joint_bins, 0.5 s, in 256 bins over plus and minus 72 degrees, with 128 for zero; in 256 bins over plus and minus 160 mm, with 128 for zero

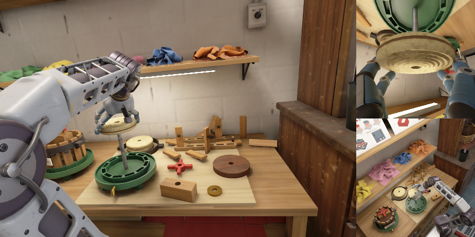R joints 7 -27 113 34 66 -144, 620 83 243, 52 44 -73, -65 76 0, 126, tips 20 -71 146, 18 71 146, -18 56 148, -18 -54 148. Torso joints 14. Base. Camera -54 -240 458, 94 14 -31, 11 -99 -11

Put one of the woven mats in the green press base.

127 128 132 128 125 126 226 128 128 128 128 128 128 128 128 128 128 128 128 128 128 128 128
